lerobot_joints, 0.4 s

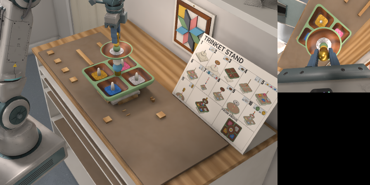R joints -3 18 -8 93 3 69 59, 552 -28 286, 0 0 -100, 91 42 0, 28. Torso joints 564. Base. Camera -283 -845 995, 58 49 -65, 64 -77 0
{"j1.pos": -3.4, "j2.pos": 17.7, "j3.pos": -8.4, "j4.pos": 92.8, "j5.pos": 2.9, "j6.pos": 69.5, "j7.pos": 59.2, "grip.pos": 25, "t1.pos": 564.2, "forward.pos": 0.0, "left.pos": 0.0, "turn_left.pos": 0.0}

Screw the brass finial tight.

{"j1.pos": -10.6, "j2.pos": 18.2, "j3.pos": -17.6, "j4.pos": 92.8, "j5.pos": 5.6, "j6.pos": 69.6, "j7.pos": 113.5, "grip.pos": 18, "t1.pos": 564.2, "forward.pos": 0.1, "left.pos": 0.0, "turn_left.pos": 0.0}
